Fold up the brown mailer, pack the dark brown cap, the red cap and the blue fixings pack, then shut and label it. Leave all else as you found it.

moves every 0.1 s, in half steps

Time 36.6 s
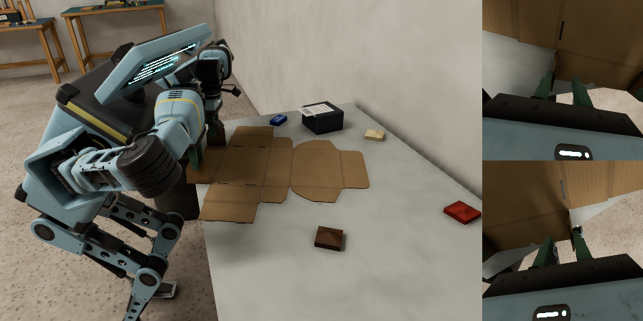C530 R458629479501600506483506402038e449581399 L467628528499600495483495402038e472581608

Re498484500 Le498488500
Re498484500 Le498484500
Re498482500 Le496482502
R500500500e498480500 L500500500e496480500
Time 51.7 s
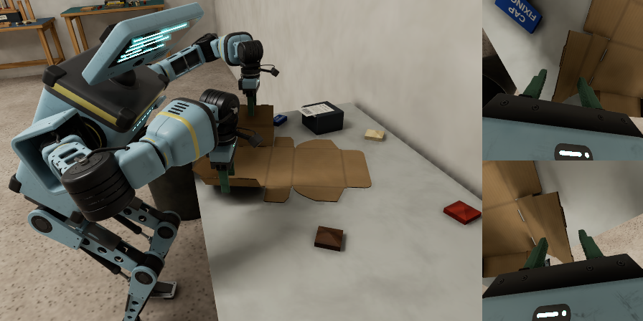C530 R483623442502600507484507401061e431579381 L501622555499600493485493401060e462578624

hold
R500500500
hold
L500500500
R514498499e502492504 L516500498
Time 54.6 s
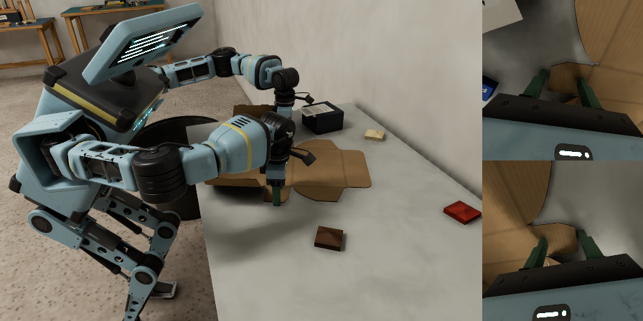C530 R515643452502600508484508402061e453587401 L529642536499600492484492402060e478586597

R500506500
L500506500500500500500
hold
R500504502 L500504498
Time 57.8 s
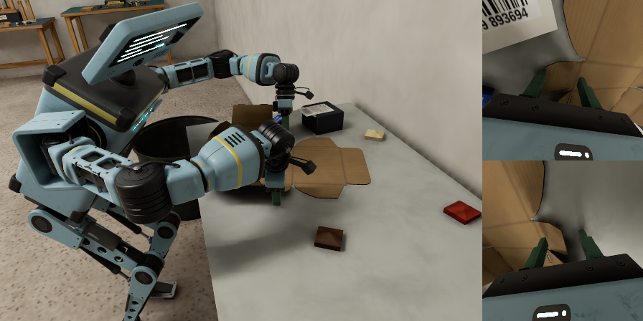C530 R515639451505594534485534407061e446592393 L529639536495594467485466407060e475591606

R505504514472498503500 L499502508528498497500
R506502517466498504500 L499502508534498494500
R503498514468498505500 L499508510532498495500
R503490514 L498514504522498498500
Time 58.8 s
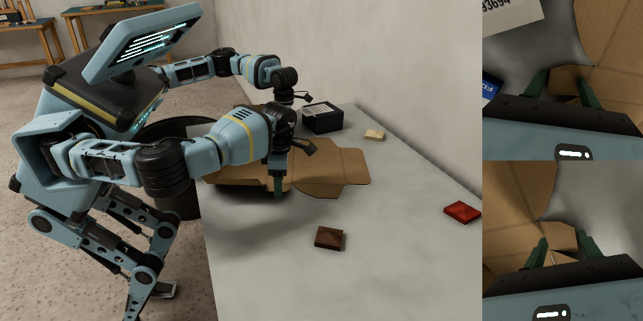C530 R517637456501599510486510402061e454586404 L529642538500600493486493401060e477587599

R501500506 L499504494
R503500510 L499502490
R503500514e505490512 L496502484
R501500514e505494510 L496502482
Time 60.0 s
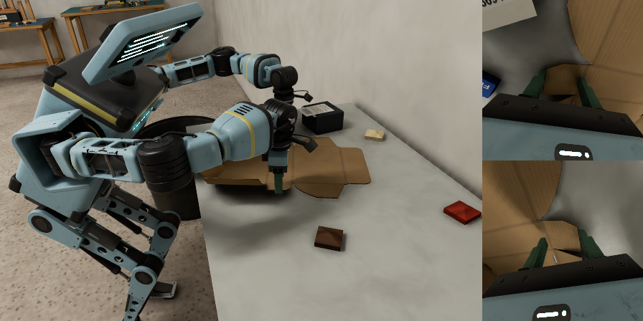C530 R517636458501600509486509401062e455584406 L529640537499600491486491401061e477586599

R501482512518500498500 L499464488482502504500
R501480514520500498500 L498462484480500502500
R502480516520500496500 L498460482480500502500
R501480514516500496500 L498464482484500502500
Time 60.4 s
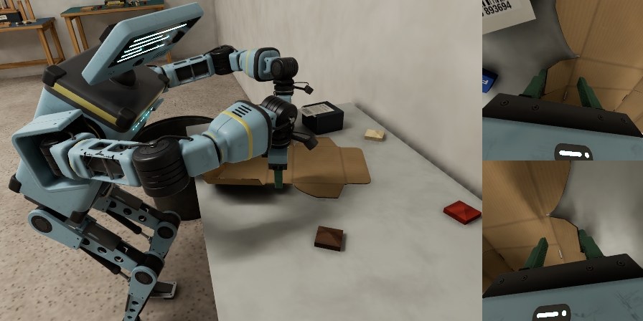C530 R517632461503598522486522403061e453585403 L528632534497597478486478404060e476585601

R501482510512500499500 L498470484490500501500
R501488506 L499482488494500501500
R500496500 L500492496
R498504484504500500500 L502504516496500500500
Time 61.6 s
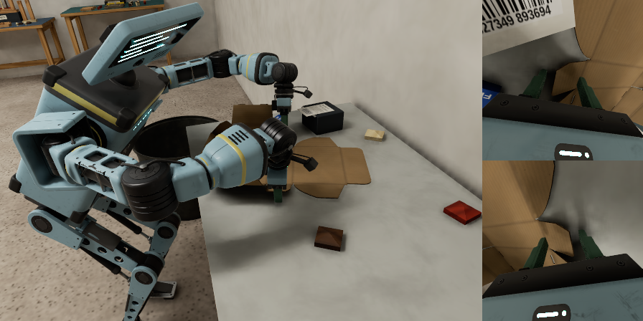C530 R517640455505594534487534407061e448592395 L529639539496594466486466407060e474591609

hold
R502498518504500500500 L498498482496500500500
R504494536508500499500 L496494464492500501500
R503484532508500499500e507490509 L497484468494500503500
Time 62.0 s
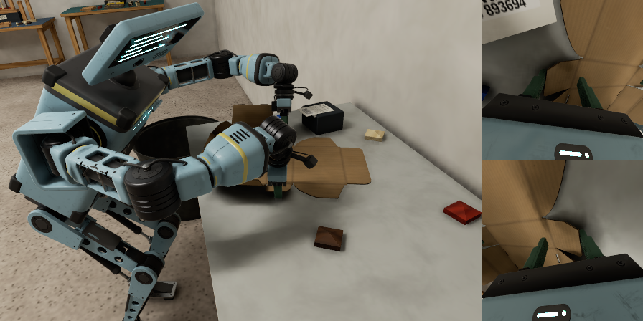C530 R517639459505593537487537408061e449593396 L528638535495593463487463408060e474591608

R502470522502500500494e505482510 L498470478494500501494
R502464524488500501500e515474527 L495460474494500501500
R505466526476500502470e525458546 L497458470494500501484
R505474528468500503500e530456559 L496462466496500500500
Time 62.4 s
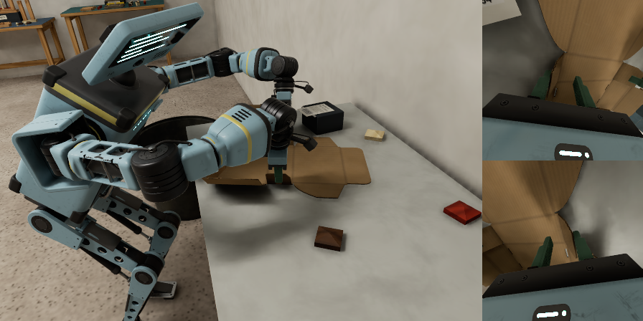C530 R518631464504596526487527405034e453586402 L528630529495591460487459410044e475589605

R502482524466500504460e529464561 L496472462496500500494
R502492518466500506500e525470562 L496482462
R503502510468500505500 L494492466
R501502506480500502500 L497498472
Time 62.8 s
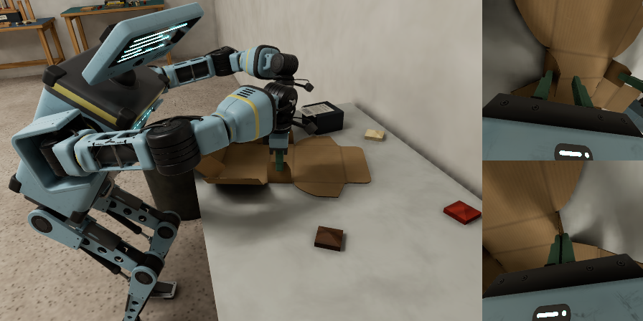C530 R518630468500600503486503401002e459580415 L526626522494591459487458410038e477587600

L497504474
L496508466
L494516458e508502477
L494528458e507502475
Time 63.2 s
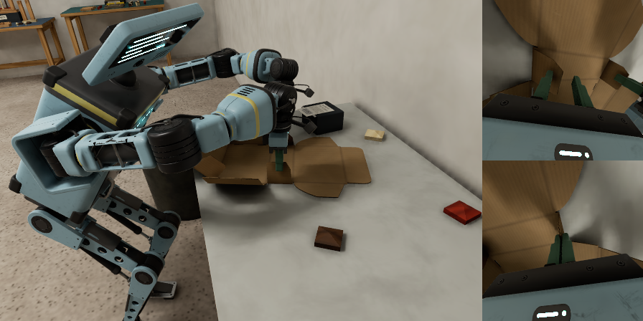C530 R518630468500600502485502401002e459580417 L525629514494591459487458410038e478587596

L494534462e508512477
L495536472e508518481
R500502504502500500536 L496540480e505520489
R504492518514500497500 L499526490
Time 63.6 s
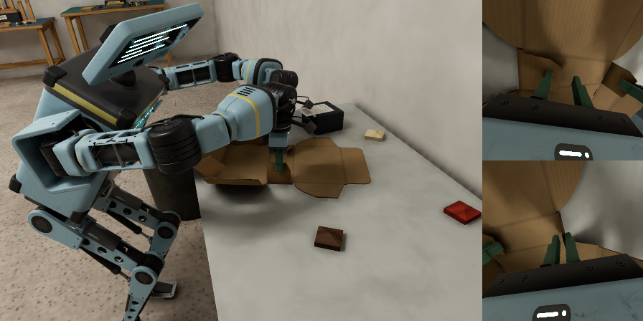C530 R518630469501600504486504401019e459580417 L525637508494591459487458410038e480590592

R506486534528500495500 L500516496
R504486536536500496500 L500506498
R503494532538500496500
R506504534538500494500e489530467
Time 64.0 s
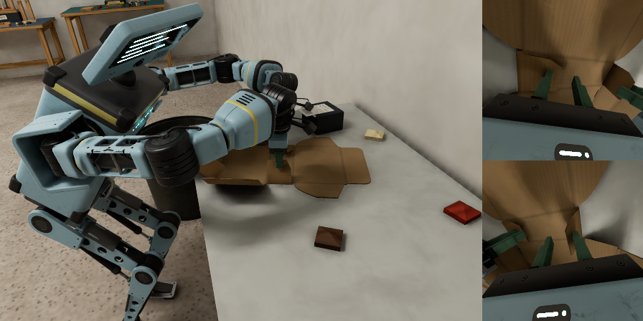C530 R519628476504596529486530405038e458584412 L525638508495591459487458410038e480591592

R506512536536500494500e494530477
R506524538522500498500
R506534538
R503538532
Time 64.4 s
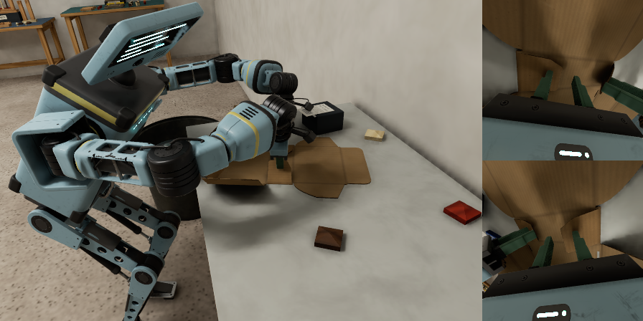C530 R520634484506591541487542410038e458590411 L525638508495591459487458410038e480591591

R502534520
R501528510
R500518504
R500508502
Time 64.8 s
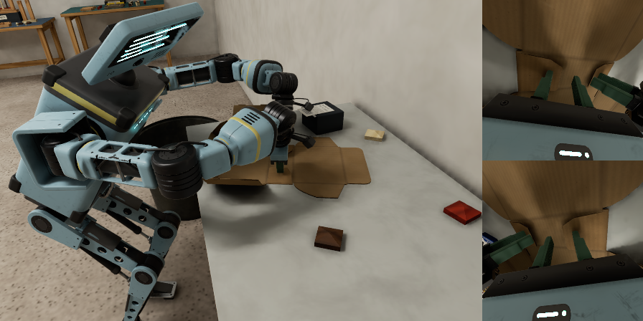C530 R521638486506591541487542410038e459593412 L525638508495591459487458410038e480591591

R500500498498500500500 L500500500502500500500
R499482490486500501500 L501482508512500499500
R498462480474500503500 L504462520526500497500
R497454468468500503500 L506454534534500494500
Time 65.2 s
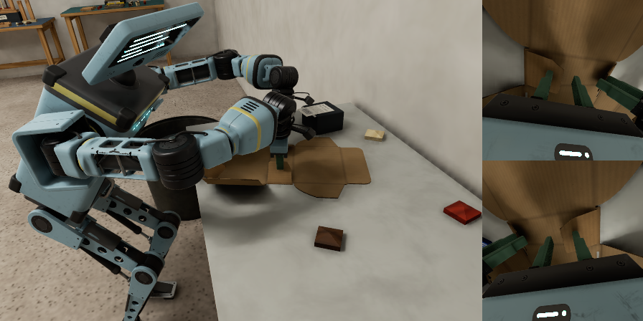C530 R520633483505595529487530405038e460588415 L525632511496596471486471405038e480586589

R495464456464500506500 L507464546536500496500
R495478448464500506500e500458518 L507476552534500496500
R493488450470500505500e495464511 L507488550530500497500
R495494468482500502500e498482504 L503496530520500498500
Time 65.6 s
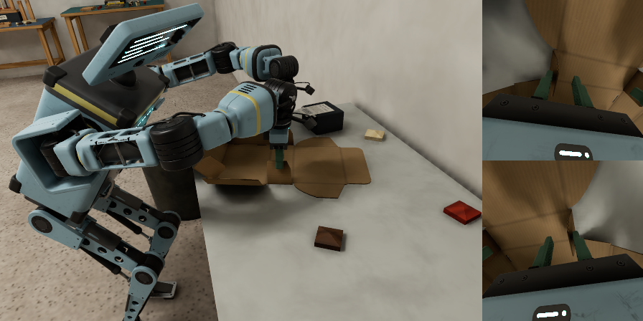C530 R519629473501600507486507401038e460579419 L526628521499600494486494401038e480579585

L501498510
hold
hold
hold
hold
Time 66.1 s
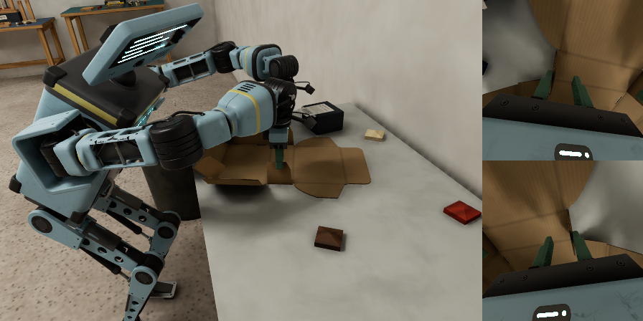C530 R519629472501600505486505401038e460579419 L526628522499600495486495401038e479578585

R506506495499500506492 L494476501500510500500
R509514489497500512500 L486456499500518498507e492472505
R509516487497500512500 L469462493502524498500
R509514487497500512500 L450482487502528500500
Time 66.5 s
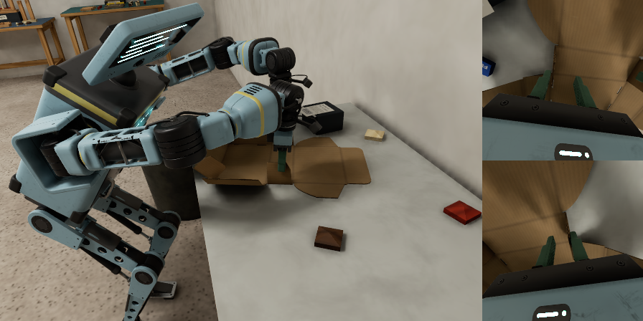C530 R520630471495600504485503401030e461580422 L524622522500600495477496403045e478574586

R511514487495500513500 L429504477502530500500
R509514489497500510470 L417520472502532500539
R505508491499500506500 L415534475504534500500e499504510
R502502496 L419544478504536500500e500504504
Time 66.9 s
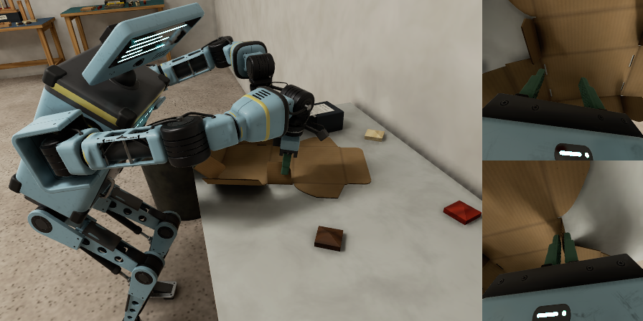C530 R522633468487599502485500401003e463583427 L506625516500600498452499412074e478574589

L426558484502536500500
L439568492502532502500
L459560496502522500500
L478548498500512500500
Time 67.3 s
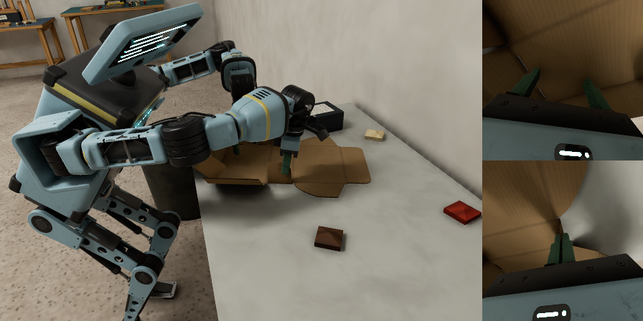C530 R522633468487599502485500401002e463583427 L493638514501600500433501426084e479579590

L492534501
L500524500
L500512500
hold
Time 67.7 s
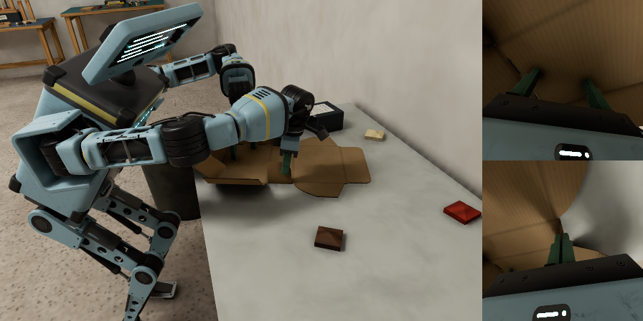C530 R522633468487599502485500401002e463583427 L492642514501600500432500427084e479582590

L500512500
hold
R500500500500500502507
R498498500 L500520500
R496494500500500500500 L500526500
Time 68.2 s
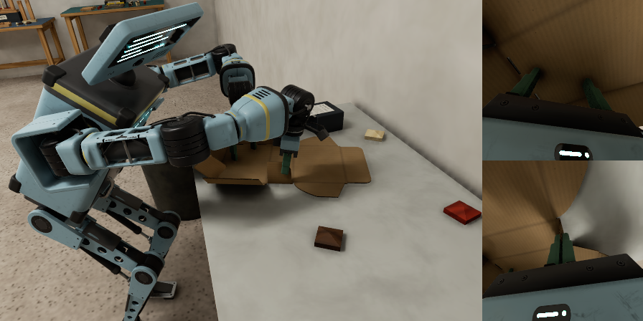C530 R522633468487599502485500401003e463583427 L492642514501600500432501427084e479582590

R486488503500500496500
R478482504499500490500 L500528500
R468478505499500488500
R460478506499500486500
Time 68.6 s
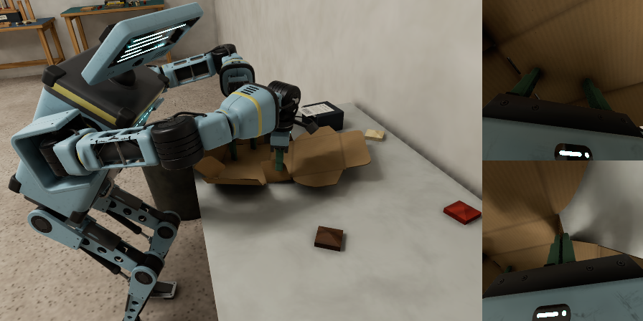C530 R517630468497600500485499401003e460580420 L492642514501600500431500428084e479582590

R455482509499498486500
R453488511499498486500
R451496511499498486500e478480464
R449504511499498486500
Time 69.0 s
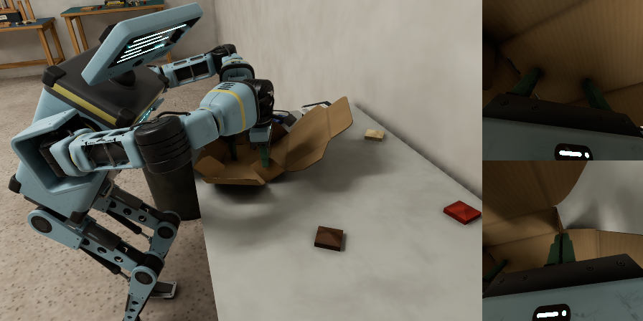C530 R508627470511599498484500401003e455575411 L492642514501600500431500428084e479582590

R449512511499496486500
R451520511499496488500
R457526511499498488500
R461530510499498490500
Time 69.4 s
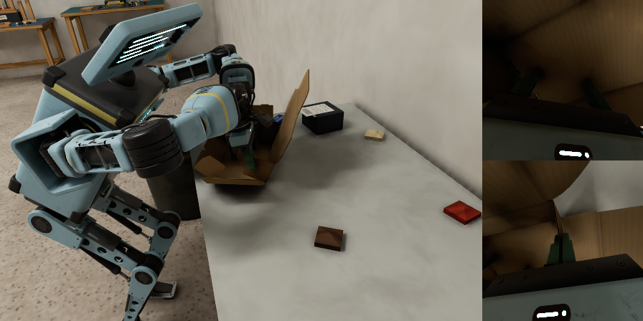C530 R498630471524597496484500401003e452574405 L492642514501600500431500428084e479582590

R469532509499498492500 L502528500500498502500
R477532506499496494500
R485526506500496498500
R490520505500498500500
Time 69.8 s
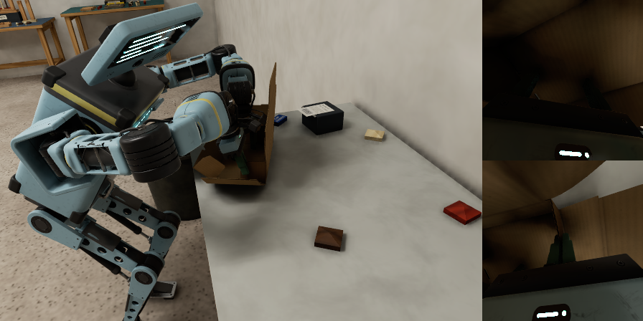C530 R494634472530595495484500401003e451576403 L492642514501600500431500428084e479582590

R494516505
hold
hold
hold
R500506502500498502490
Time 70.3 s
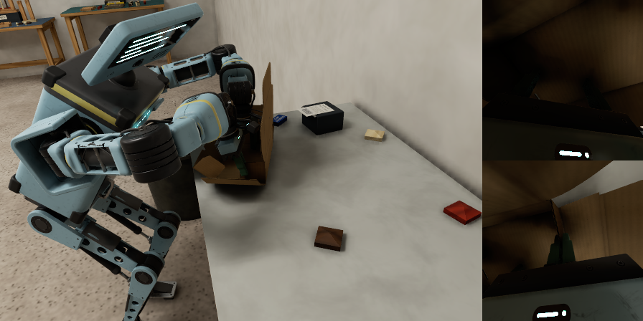C530 R494635472530595495484500401003e451576403 L492642514501600500431500428084e479582590

L502520500500502500500e500500500
L502486500502516498500
R498504504 L502446502502536496488
L498410504501544494500
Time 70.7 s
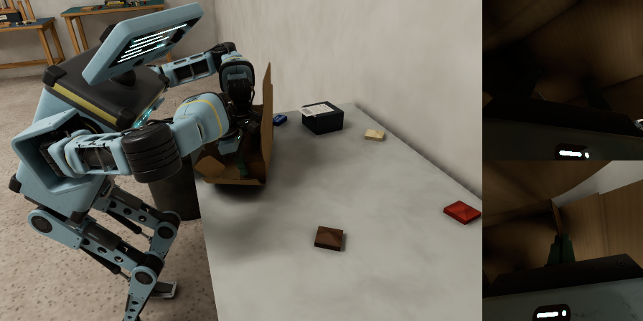C530 R494635472530595495484500401002e451575403 L492637514502600501422502437077e479579590

L491402511501546494500e485450510
L478410524501548494500
L470424537503546494500
L465446546503544494500
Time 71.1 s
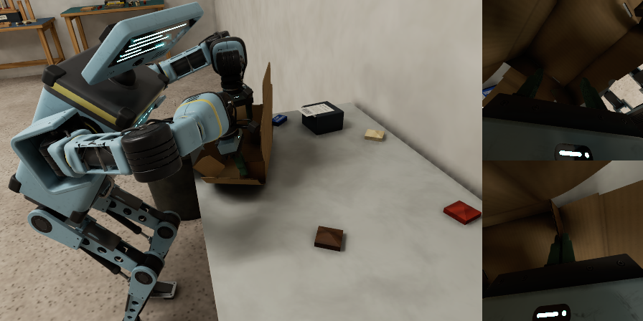C530 R493635473530595496485500401002e451575403 L489620518507600500407507464072e475570595

L463468550501544494500
L465492548501544494500
L470510543504540496500e481508548
L474518539504536496500e481510546
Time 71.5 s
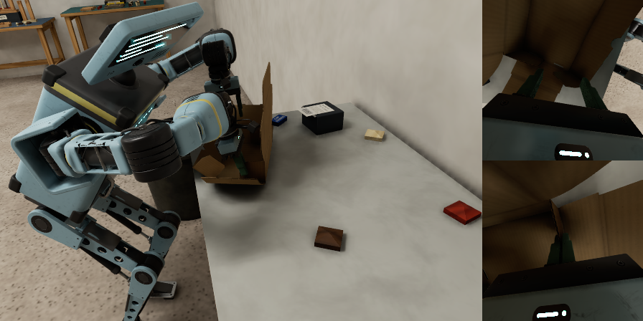C530 R493635473530595496485500401002e451575403 L481615530513599499401513501072e470570607

L479520534502532496500
L488512519500520498500
hold
L500502500
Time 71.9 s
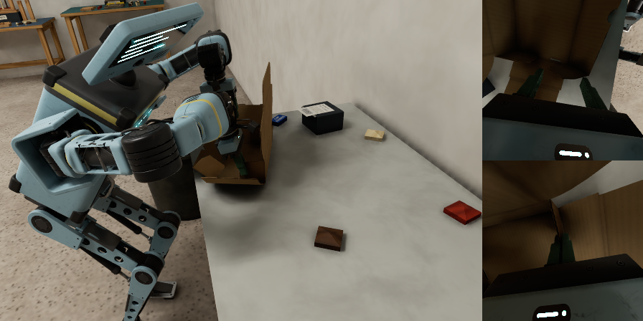C530 R493635473530595496485500401002e451576403 L478617534515599497402515516072e468572613

hold
hold
hold
L502520504500498500500
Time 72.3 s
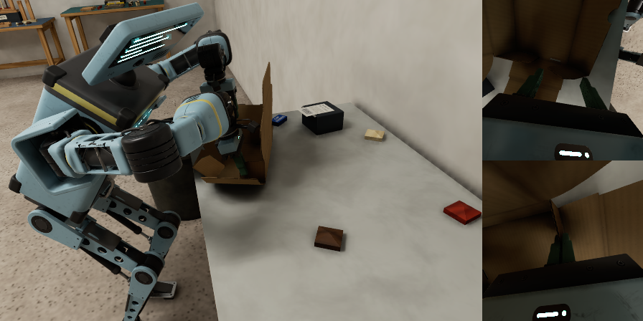C530 R493635473530595496485500401002e451576403 L478618535514599497402515515072e468573613

L507536507
L521522506500498504500
L534500498501498508497
L540496494501500510500
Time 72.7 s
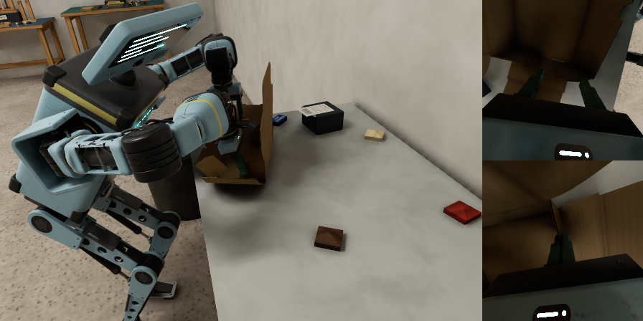C530 R493635473530595496485500401002e451576403 L483621535510599498402510514069e469576613

L542500494501500508500
L544506495503500508500
L544510495503500508500e512502479
L544518493501500506500
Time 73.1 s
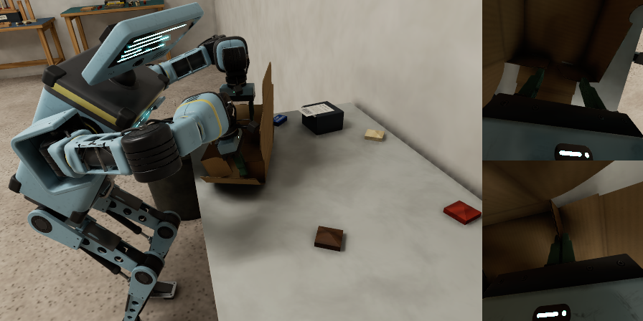C530 R493635473530595496485500401002e451576403 L492622534502600500401502515069e471577609

L540520496501500506489
L526520497500500504500
L512518499500500502500
L506516499500500502500
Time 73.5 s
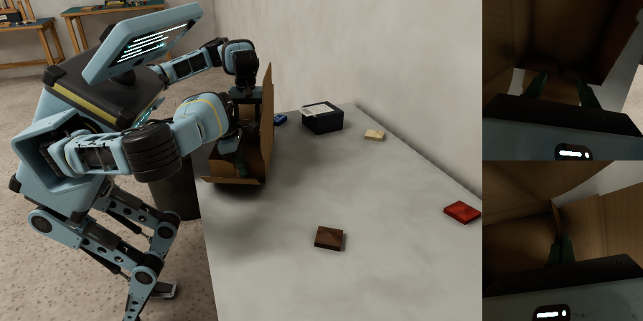C530 R493635473530595496485500401002e451575403 L496624533499600500401499515058e473579606

L504518500
L500516500500500502500
hold
L498514500
hold
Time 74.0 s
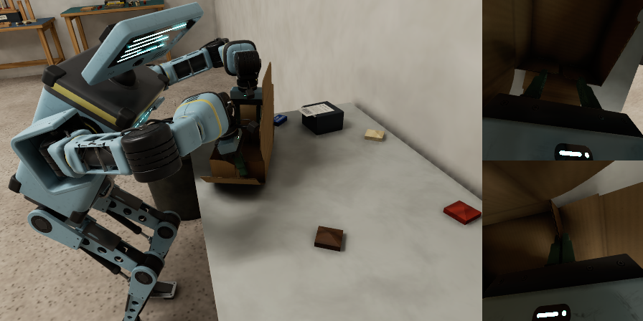C530 R493635473530595496485500401002e451576403 L497624533497600500401497514057e474579606

R502504500500500502522
R502494500
R500476500500498500500
R496438500504498496500e483466492
